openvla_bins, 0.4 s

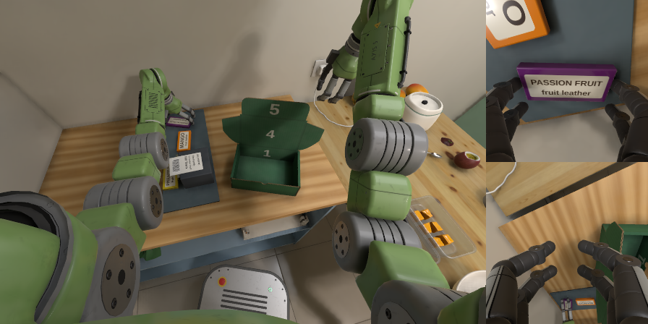R 265 -221 628, -12 42 90, -15 89 -43, 28, tips 18 -22 147, 18 22 147, -18 22 146, -18 -22 147. L -294 -204 907, 4 28 96, -99 -12 8, 110, tips 19 62 147, 18 -64 147, -18 -62 147, -18 62 147. Base. Head 8 56. Camera 666, 0 -56 -83

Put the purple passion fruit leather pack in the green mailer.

128 128 128 128 128 128 56 128 128 128 128 128 128 128 128 128 128 128 128 128 122 119 128 128 128 185 128 125 128 128 131 128 128 131 128 128 125 128 128 128 128 128 128
